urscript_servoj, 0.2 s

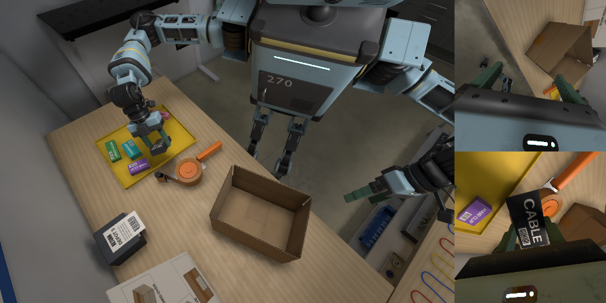R joints 96 81 -85 105 -74 63 -11, 451 -393 144, 19 41 -89, -51 82 27, 54. L joints 87 69 -55 119 -84 79 76, 448 269 245, 22 -41 -88, 42 -78 47, 108. Torso joints 464. Base. Camera 746 -13 782, -49 -18 -85, -36 93 0
servoj([1.6764, 1.4211, -1.4780, 1.8394, -1.2981, 1.1048, -0.1851]) # right
rq_move(130) # right
servoj([1.5103, 1.2035, -0.9565, 2.0810, -1.4592, 1.3733, 1.3334]) # left
rq_move(4) # left
set_torso([0.464])
set_base([0.000, 0.000, 0.0000])

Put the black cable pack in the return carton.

servoj([1.7669, 1.3387, -1.5198, 1.9008, -1.3213, 1.0328, -0.1839]) # right
rq_move(141) # right
servoj([1.5113, 1.2037, -0.9559, 2.0813, -1.4588, 1.3736, 1.3335]) # left
set_base([0.000, 0.000, -0.0001])
